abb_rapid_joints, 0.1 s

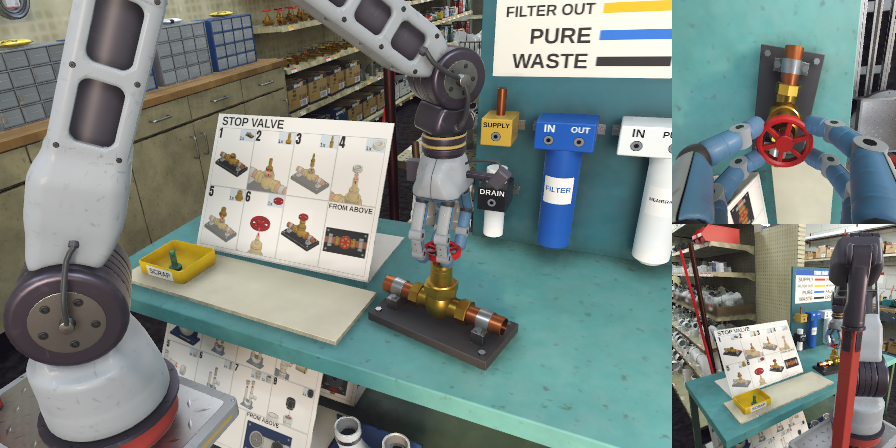R joints 43 18 110 0 52 140, 669 -335 144, 0 0 -100, -100 5 0, 37, tips 19 -26 145, 18 27 145, -18 27 146, -18 -27 145. Torso joints 322. Camera 21 -535 514, 78 46 -43, 47 -88 -7
MoveAbsJ [42.9,18.0,109.6,0.1,52.3,139.8], vmax, fine, tool0;
g_MoveTo 36.5;
Set_thumb [18.8,-25.6,144.8];
Set_index [18.4,26.9,145.4];
Set_middle [-18.4,27.4,145.6];
Set_ring [-18.4,-26.7,145.2];
Set_torso [321.9];

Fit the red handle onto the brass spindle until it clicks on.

MoveAbsJ [42.9,17.8,109.5,0.1,52.6,139.8], vmax, fine, tool0;
g_MoveTo 22.4;
Set_thumb [18.8,-17.6,141.8];
Set_index [18.4,12.9,140.5];
Set_middle [-18.4,13.4,140.7];
Set_ring [-18.4,-13.2,140.2];
